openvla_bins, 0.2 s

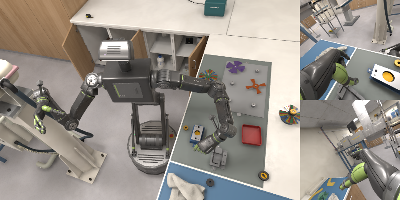R -460 99 996, 86 45 -23, -46 52 -72, 96, tips 15 -12 123, 21 106 124, 4 106 125, -13 107 122, -28 104 102. L 296 268 1213, 1 41 91, 86 -46 20, 47, tips 15 -4 124, 16 -90 125, 6 -44 74, -10 -40 66, -22 -39 59. Base. Camera 1280, -15 -59 -79

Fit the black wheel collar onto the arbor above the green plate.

128 128 128 128 128 128 255 128 128 128 128 128 128 128 128 128 128 128 128 128 128 128 130 136 121 124 111 106 125 128 128 128 128 128 128 128 128 128 128 128 128 128 128 128 128 128 128
